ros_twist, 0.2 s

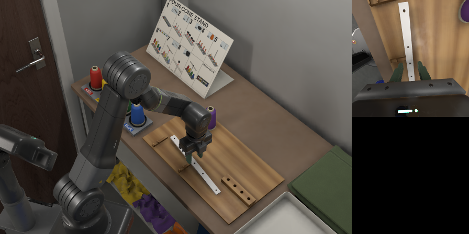R 402 -283 58, 0 0 -100, 77 -64 0, 39. Base. Camera -595 -490 1469, 63 18 -76, 28 -96 1

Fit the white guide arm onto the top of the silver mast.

twist: {linear: {x: -0.004, y: 0.001, z: -0.003}, angular: {x: 0.00, y: 0.00, z: 0.00}}
gripper: {position: 0.039}
cmd_vel: {linear: {x: 0.000, y: 0.000}, angular: {z: 0.00}}
